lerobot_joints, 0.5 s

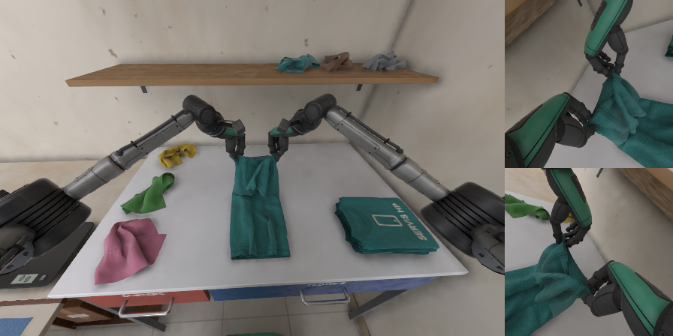R joints 67 37 -52 89 63 -72 7, 592 -116 1021, 1 0 -100, 82 57 1, 0, tips 16 42 122, 19 58 125, 4 56 125, -13 52 122, -28 53 110. L joints 73 26 -61 84 60 -70 15, 593 25 1017, -1 -1 -100, -81 58 0, 0, tips 17 -44 122, 20 -59 126, 4 -58 125, -13 -53 122, -28 -54 109. Torso joints 296. Base. Head -3 36. Camera 120 -5 1362, 77 -4 -64, -5 -100 0
{"right_j1.pos": 67.2, "right_j2.pos": 36.7, "right_j3.pos": -52.5, "right_j4.pos": 89.4, "right_j5.pos": 62.6, "right_j6.pos": -71.8, "right_j7.pos": 7.0, "right_grip.pos": 0, "right_thumb_x.pos": 15.6, "right_thumb_y.pos": 42.2, "right_thumb_z.pos": 122.2, "right_index_x.pos": 18.6, "right_index_y.pos": 57.6, "right_index_z.pos": 125.1, "right_middle_x.pos": 3.6, "right_middle_y.pos": 56.1, "right_middle_z.pos": 125.0, "right_ring_x.pos": -12.9, "right_ring_y.pos": 52.2, "right_ring_z.pos": 122.0, "right_little_x.pos": -28.0, "right_little_y.pos": 53.0, "right_little_z.pos": 109.6, "left_j1.pos": 73.0, "left_j2.pos": 25.8, "left_j3.pos": -60.8, "left_j4.pos": 83.7, "left_j5.pos": 59.7, "left_j6.pos": -70.4, "left_j7.pos": 14.9, "left_grip.pos": 0, "left_thumb_x.pos": 16.5, "left_thumb_y.pos": -43.6, "left_thumb_z.pos": 122.1, "left_index_x.pos": 20.0, "left_index_y.pos": -59.4, "left_index_z.pos": 125.5, "left_middle_x.pos": 4.2, "left_middle_y.pos": -57.7, "left_middle_z.pos": 125.2, "left_ring_x.pos": -12.6, "left_ring_y.pos": -52.6, "left_ring_z.pos": 121.8, "left_little_x.pos": -28.0, "left_little_y.pos": -53.9, "left_little_z.pos": 109.4, "t1.pos": 296.3, "forward.pos": 0.0, "left.pos": 0.0, "turn_left.pos": 0.0, "pan.pos": -3.0, "tilt.pos": 35.6}

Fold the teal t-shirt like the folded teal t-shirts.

{"right_j1.pos": 67.0, "right_j2.pos": 36.7, "right_j3.pos": -52.7, "right_j4.pos": 89.3, "right_j5.pos": 62.5, "right_j6.pos": -71.5, "right_j7.pos": 7.0, "right_grip.pos": 0, "right_thumb_x.pos": 18.9, "right_thumb_y.pos": 65.4, "right_thumb_z.pos": 110.8, "right_index_x.pos": 19.5, "right_index_y.pos": 40.5, "right_index_z.pos": 118.2, "right_middle_x.pos": 4.2, "right_middle_y.pos": 49.2, "right_middle_z.pos": 121.4, "right_ring_x.pos": -12.7, "right_ring_y.pos": 52.1, "right_ring_z.pos": 121.6, "right_little_x.pos": -28.0, "right_little_y.pos": 52.9, "right_little_z.pos": 109.6, "left_j1.pos": 73.0, "left_j2.pos": 26.0, "left_j3.pos": -61.2, "left_j4.pos": 83.8, "left_j5.pos": 59.8, "left_j6.pos": -70.0, "left_j7.pos": 15.1, "left_grip.pos": 0, "left_thumb_x.pos": 18.7, "left_thumb_y.pos": -66.2, "left_thumb_z.pos": 110.9, "left_index_x.pos": 19.6, "left_index_y.pos": -42.1, "left_index_z.pos": 118.2, "left_middle_x.pos": 4.6, "left_middle_y.pos": -48.9, "left_middle_z.pos": 121.3, "left_ring_x.pos": -12.5, "left_ring_y.pos": -52.6, "left_ring_z.pos": 121.6, "left_little_x.pos": -27.8, "left_little_y.pos": -54.8, "left_little_z.pos": 109.4, "t1.pos": 298.7, "forward.pos": 0.2, "left.pos": 0.0, "turn_left.pos": 0.0, "pan.pos": -3.0, "tilt.pos": 35.6}
